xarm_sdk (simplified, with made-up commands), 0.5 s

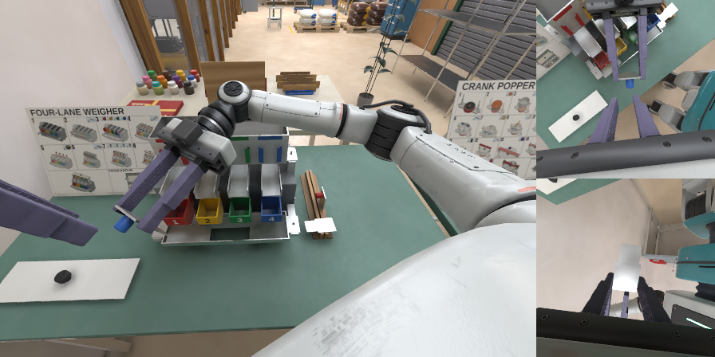R 383 57 1104, -50 82 -27, -86 -52 0, 46. L 362 113 1146, 13 -19 -97, -82 -57 1, 30. Base. Head -27 46. Camera 141 -37 1361, 61 -32 -72, -46 -89 0
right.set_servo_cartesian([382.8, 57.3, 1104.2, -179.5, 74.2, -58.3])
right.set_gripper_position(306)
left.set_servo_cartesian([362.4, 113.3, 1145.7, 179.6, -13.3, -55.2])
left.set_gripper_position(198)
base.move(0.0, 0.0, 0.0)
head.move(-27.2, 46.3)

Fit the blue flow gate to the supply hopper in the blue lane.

right.set_servo_cartesian([384.9, 61.7, 1104.7, -180.3, 74.9, -60.3])
right.set_gripper_position(267)
left.set_servo_cartesian([365.8, 94.3, 1150.5, 180.1, -14.9, -60.0])
